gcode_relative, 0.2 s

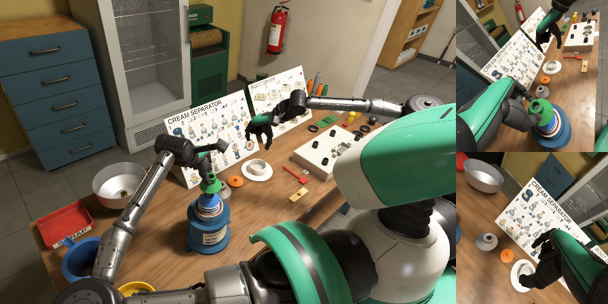R 604 -17 983, 0 0 -100, 84 54 0, 42, tips 15 8 125, 15 86 125, 7 43 74, -10 40 66, -21 39 60. L 457 217 1020, -11 -24 -96, -90 43 0, 13, tips 15 -27 124, 15 -65 125, 7 -44 64, -10 -43 56, -22 -42 51. Camera -80 401 1586, 70 -31 -64, -36 -93 6

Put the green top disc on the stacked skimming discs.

T1 G91 G1 X0.0 Y0.1 Z0.0 A0.0 B0.0 C0.0 S42.1
T2 G91 G1 X-0.1 Y1.6 Z-4.9 A0.0 B0.0 C0.0 S0.0
